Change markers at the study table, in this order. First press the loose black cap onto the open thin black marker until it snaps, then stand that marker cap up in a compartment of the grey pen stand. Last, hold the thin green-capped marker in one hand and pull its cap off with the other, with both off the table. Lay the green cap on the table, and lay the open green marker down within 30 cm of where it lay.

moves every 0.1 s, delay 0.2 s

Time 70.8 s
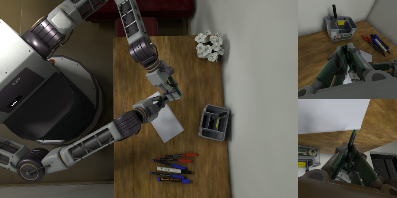C581 R514768293557566549463468587009e391756227 L527755297557556440462453420012e459755420

L504493501
L502495500
hold
hold
hold
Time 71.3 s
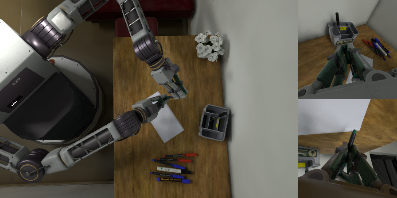C581 R513768293557566549463468587009e391756226 L531752297557555440462453420012e460753419

R497500500 L500496500500500500507
R495502499 L502495501
R491505495498499501500 L505494501502500501500
R488506490496498502500 L507496501504500503500
R486506481493496504500 L506502500507500506500
R486506471489495506500 L504509500509500509500
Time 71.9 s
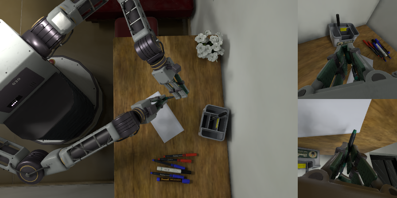C581 R512770292556567548462469587009e390757225 L532751297557556440462453420012e461751418

R486505464486493507500 L503515500512500512500
R486504461485492508500 L502517501514500513500
R486503459485492509500 L501519500514500513500
R486503459484492510500 L500519500514500513500
R486503459484491510500e504478505 L501519501514500514500
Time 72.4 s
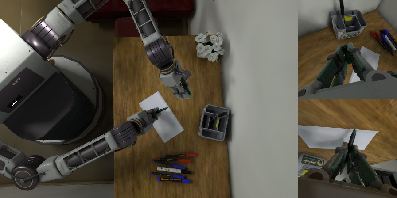C581 R505774276544581538456482588009e388753220 L535757297545575452470463412012e466737413

R486503460485491511500e504479507 L501518501514500514500e512472471
R486503459486491511500e505481510 L501518500514500514500e513476466
R486504459487490511500 L500520500515500513500e513480464
R486502458487490511500 L501518500514500513500e512480462
R486503460487491511500 L501518501513500513500e512485461
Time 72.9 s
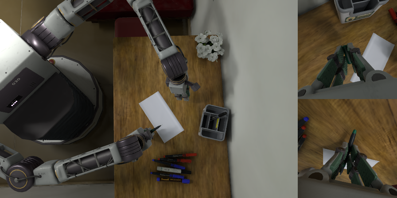C581 R498776254522595520444496583009e389743221 L536769298523594475477480405012e472721399

R488507467489492510500 L501519501512500511500
R491509474491493508500 L500519501510500508500
R493513484494496505500 L499518501506500505500
R495513493497498502500 L499515500502500502500
R497509497 L499509500
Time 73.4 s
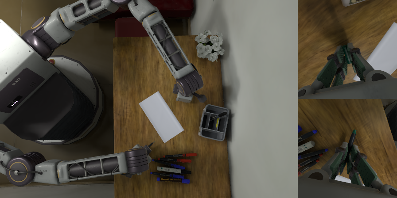C581 R492780235502600502431500573009e391738226 L538780298502600498480498402012e477714381

R498505499500500500500 L498504500
L498500501500500500500
hold
hold
R498499500500500500535 L499500500500500500533
